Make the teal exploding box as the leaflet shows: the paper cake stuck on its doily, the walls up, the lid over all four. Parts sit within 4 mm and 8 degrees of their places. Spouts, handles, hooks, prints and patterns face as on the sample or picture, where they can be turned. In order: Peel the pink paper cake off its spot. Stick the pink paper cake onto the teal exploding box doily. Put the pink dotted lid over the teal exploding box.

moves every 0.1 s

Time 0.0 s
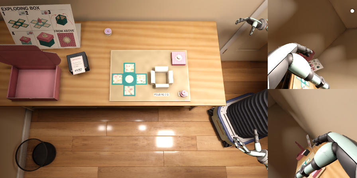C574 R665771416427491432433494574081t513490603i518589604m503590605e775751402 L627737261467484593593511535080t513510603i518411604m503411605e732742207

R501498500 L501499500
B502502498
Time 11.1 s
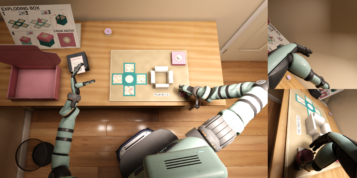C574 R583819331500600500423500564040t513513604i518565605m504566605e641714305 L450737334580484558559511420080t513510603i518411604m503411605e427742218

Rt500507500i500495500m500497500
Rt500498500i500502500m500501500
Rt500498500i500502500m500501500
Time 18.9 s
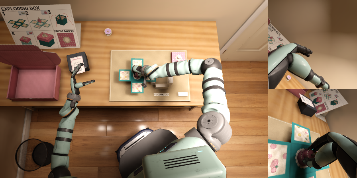C574 R512804357500600500423500564021t513521604i517554605m503555605e594722334 L449737334580484557559511420080t513510603i518411604m503411605e426743218

R540499499e530488496
R540500499e529490494
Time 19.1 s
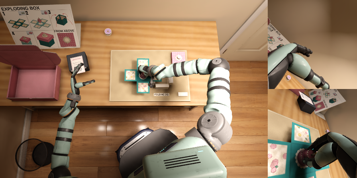C574 R521804357500600500423500564021t513521604i517554605m503555605e601720333 L450737334580484557559511420080t513510603i518411604m503411605e426743218

R540501499500500500500e529490492
R540501499e527489491
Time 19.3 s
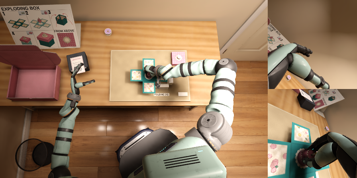C574 R530805357500600500423500564021t513521604i517554605m503555605e608717331 L450737334580484557559511420080t513510603i518411604m503411605e426743218

R540501499
R535503498
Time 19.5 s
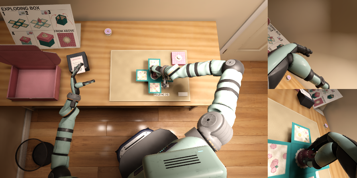C574 R539805357500600500423500564021t513521604i517554605m503555605e614715329 L450736334580484557559511420080t513510603i518411604m503411605e426742218

R528505498
R520505499
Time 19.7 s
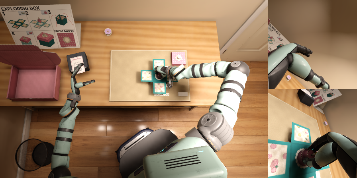C574 R546807357500600500423500563021t513521604i517554605m503555605e618714327 L450737334580484557559511420080t513510603i518411604m503411605e427743218

R513504500
R506502499
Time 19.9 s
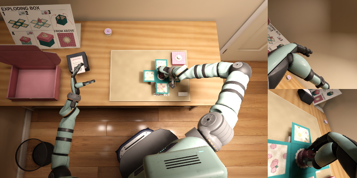C574 R549808357500600500423500564021t513521604i517554605m503555605e619714326 L450737334580484558559511420080t513510603i518411604m503411605e427743218

hold
R500498498
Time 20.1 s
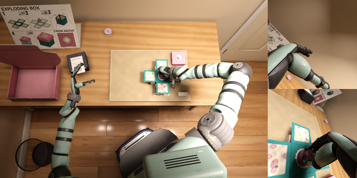C574 R550808357500600500423500564021t513521604i517554605m503555605e619714326 L450737334580484558559511420080t513510603i518411604m503411605e427743218

hold
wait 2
R499498499
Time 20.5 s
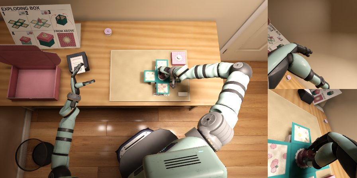C574 R550808357500600500423500564021t513521604i517554605m503555605e619714326 L450737334580484558559511420080t513510603i518411604m503411605e427743218

hold
hold
hold
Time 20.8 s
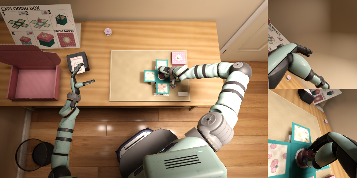C574 R549808357500600500423500564021t513521604i517554605m503555605e619714326 L450737334580484558559511420080t513510603i518411604m503411605e427743218

R500502499
R500506499
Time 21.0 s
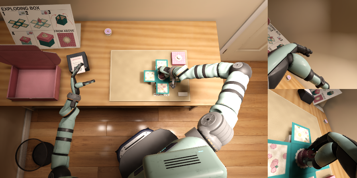C574 R549809357500600500423500564021t513521604i517554605m503555605e619715326 L450737334580484558559511420080t513510603i518411604m503411605e427743218

R500506499500499500500
R500506499
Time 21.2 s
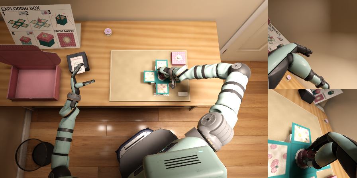C574 R549811357500600500422500563021t513521604i517554605m503555605e619716326 L450737334580484558559511420080t513510603i518411604m503411605e427743218

R500507499
R500508499
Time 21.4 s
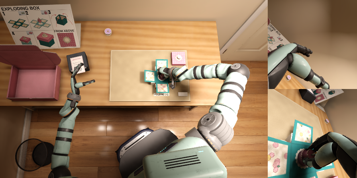C574 R549812357500600500422500563021t513521604i517554605m503555605e618718326 L450737334580484558559511420080t513510603i518411604m503411605e427743218

R500508499
R500508498
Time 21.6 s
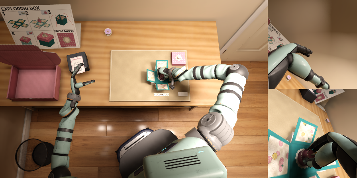C574 R549814357500600500422500563021t513521604i517554605m503555605e618719326 L450737334580484558559511420080t513510603i518411604m503411605e427743218

R500509499
R500509499
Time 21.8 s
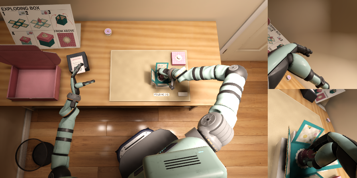C574 R549816357500600500422500563021t513521604i517554605m503555605e617721325 L450737334580484558559511420080t513510603i518411604m503411605e427743218

R500508499
R500508499
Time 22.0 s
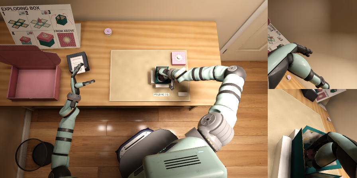C574 R549818357500600500422500563021t513521604i517554605m503555605e617722325 L450737334580484558559511420080t513510603i518411604m503411605e427743218

R500507499
R501507499
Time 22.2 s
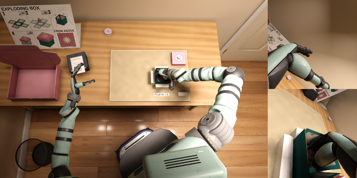C574 R549820357500600500422500563021t513521604i517554605m503555605e616724325 L450737334580484558559511420080t513510603i518411604m503411605e427743218

R500506498
R500505498
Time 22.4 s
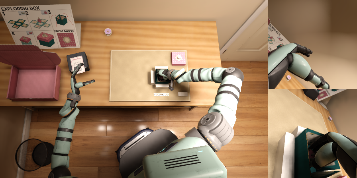C574 R549822357500600500422500563021t513521604i517554605m503555605e616725324 L450737334580484558559511420080t513510603i518411604m503411605e426743218

R500503499
hold
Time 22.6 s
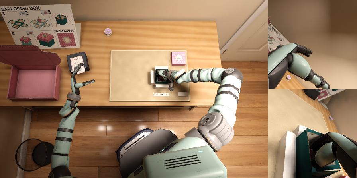C574 R549823357500600500422500563021t513521604i517554605m503555605e615726324 L450737334580484558559511420080t513510603i518411604m503411605e426743218

hold
R500498499t500506499i500497499m500497499
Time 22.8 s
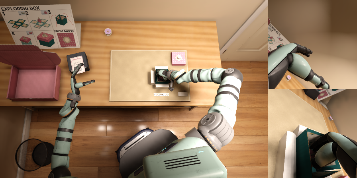C574 R549823357500600500422500563021t513521604i517554605m503555605e615726324 L450737334580484558559511420080t513510603i518411604m503411605e427743218

R500497499t500499500i500499500m500499500
Ri500501500m500501500
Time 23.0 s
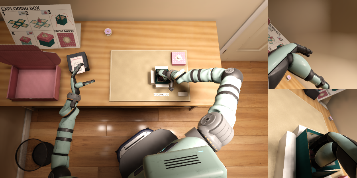C574 R549823357500600500422500563023t513520604i518554605m503555605e616726324 L450737334580484558559511420080t513510603i518411604m503411605e427743218

Rt500499500i500502500m500502500
R500498499t500499500i500503500m500503500
Rt500498500
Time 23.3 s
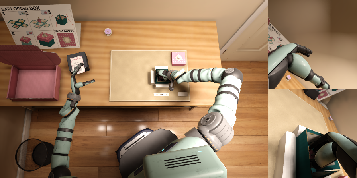C574 R549822357500600500422500563025t513519604i518556605m503557605e616726324 L450737334580484558559511420080t513510603i518411604m503411605e427743218

R500497499i500502500m500502500
R500490499t500497500i500505500m500505500
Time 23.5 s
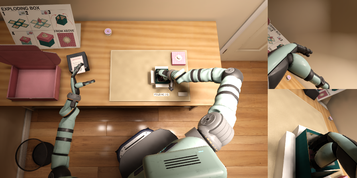C574 R549822357500600500422500563028t513518604i518557605m503559605e616726324 L450737334580484558559511420080t513510603i518411604m503411605e427743218

R500480499i500505500
R500468498
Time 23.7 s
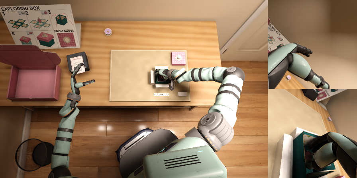C574 R549818357500600500422500563032t513516604i518561605m503562605e617723325 L450737334580484558559511420080t513510603i518411604m503411605e426743218

R500460499500502501500i500502500e509469506
R503465500500508504500e513478499
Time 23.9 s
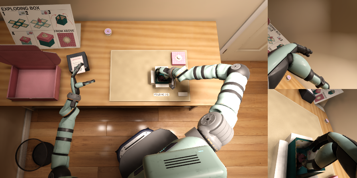C574 R549810357499600500423499564034t513516604i518562605m503563605e619716326 L450737334580484557559511420080t513510603i518411604m503411605e426743218

R505474502500513507500
R508480507499516508500
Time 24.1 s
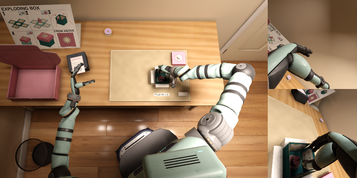C574 R550804358494600500430496571035t513516604i518563605m503563605e623714324 L449737334580484557559511420080t513510603i518411604m503411605e426743218

R512485511499517509500
R515492514500517509500
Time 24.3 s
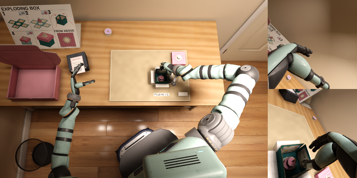C574 R552801360489599500438493578035t513516604i518563605m503563605e626713321 L450736334580484557559511420080t513510603i518411604m503411605e426743218

R515497516500516508500
R515499516500516508500
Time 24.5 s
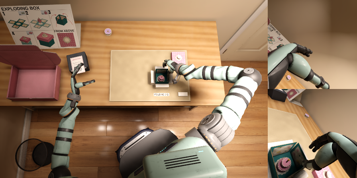C574 R556800365482598502452489587035t513516604i518563605m503563605e629715319 L450737334580484558559511420080t513510603i518411604m503411605e426743218

R515500515500517508500
R516500515501517508500
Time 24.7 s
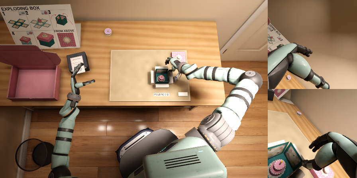C574 R559801368476597504464487592035t513516604i518563605m503563605e631717316 L450737334580484558559511420080t513510603i518411604m503411605e426743218

R516499515501516508500
R516500515500516508500
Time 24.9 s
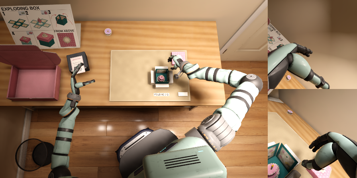C574 R562801371472596507474485595035t513516604i518563605m503563605e632720313 L450737334580484557559511420080t513510603i518411604m503411605e426743218

R515500515500517508500
R515500515500517508500
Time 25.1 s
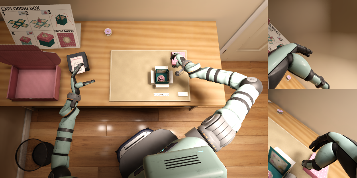C574 R566801376466593512491484598035t513516604i518563605m503563605e633723311 L450737334580484558559511420080t513510603i518411604m503411605e426743218

R515500515500517508500e500512492
R515502515501517508500e498513493
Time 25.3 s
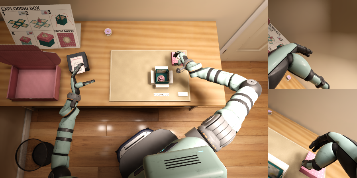C574 R569801380461591516505485599035t513516604i518563605m503563605e633726309 L450737334580484558559511420080t513510603i518411604m503411605e426743218

R515503514501516508500e497516493
R514506513500516508500
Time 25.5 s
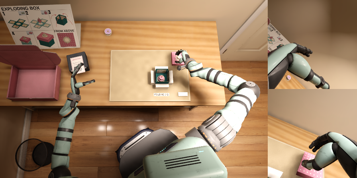C574 R573802384458588521518485597035t513516604i518563605m503563605e633729308 L450737334580484558559511420080t513510603i518411604m503411605e427742218

R513507513500517508500
R512509513500517508500
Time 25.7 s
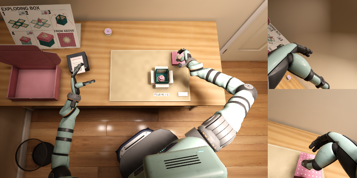C574 R576804387456586526531487594035t513516604i518563605m503563605e631733306 L450737334580484558559511420080t513510603i518411604m503411605e426743218

R511511511500516507500
R509511508500514506500
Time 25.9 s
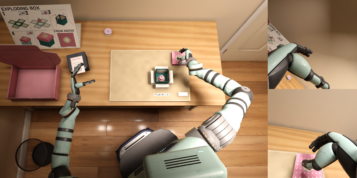C574 R578807390454583532543490590035t513516604i518563605m503563605e629738305 L450737334580484558559511420080t513510603i518411604m503411605e426743218

R507510505500511505500
R504507503501508504500
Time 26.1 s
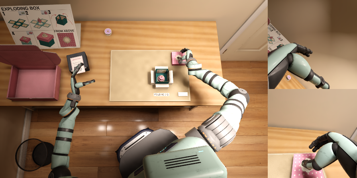C574 R580809392454582535550492586035t513516604i518563605m503563605e627741303 L450737334580484558559511420080t513510603i518411604m503411605e426743218

R502504502501506502500
R501501500500503501500
